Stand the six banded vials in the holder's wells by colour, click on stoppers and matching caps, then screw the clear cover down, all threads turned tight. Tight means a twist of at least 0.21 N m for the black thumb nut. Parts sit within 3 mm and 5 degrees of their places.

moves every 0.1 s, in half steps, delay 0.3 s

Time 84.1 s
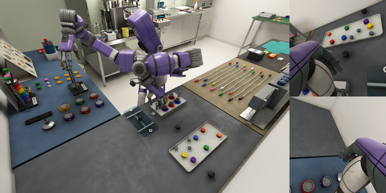C540 R407591424500600500494500400096t515488623i521606624m504606625r487607622e401589506 L519639393500600501406499535038t515480625i524427625m507427625r490460566e565585425

L584528405e531528489
L584528407
L581526410
L572524418
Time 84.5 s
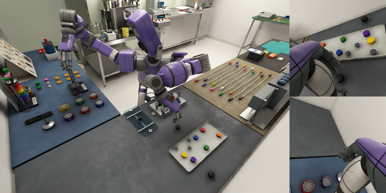C540 R407591424500600500494500400096t515488623i521606624m504606625r487607622e401589506 L536645373500600501406500535038t515480625i524427625m507427625r490460566e575591423

L556518436498498499500
L536512459
L517506478
hold
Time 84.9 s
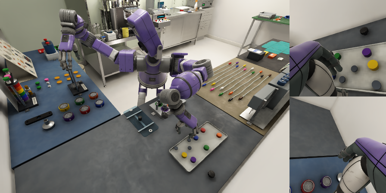C540 R407591424500600500494500400096t515488623i521606624m504606625r487607622e401589506 L555652352500600501406499534038t515480625i524427625m507427625r490460566e578600419

hold
hold
L495512494t500494500i500504500m500505500
L495526488
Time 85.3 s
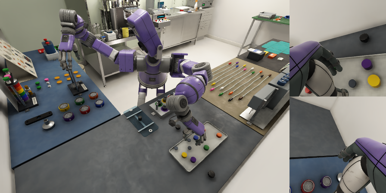C540 R407591424500600500494500400096t515488623i521606624m504606625r487607622e401589506 L558653348500600500406500534038t515480625i524427625m507427625r490460566e578601419

L496540486500502500500i500504500m500505500
L497542489t500497499i500501500m500501500e492516493
L498538493t500491498i500504500m499504499r500500498
L499526497t500499500i500500501m500501500r500499500
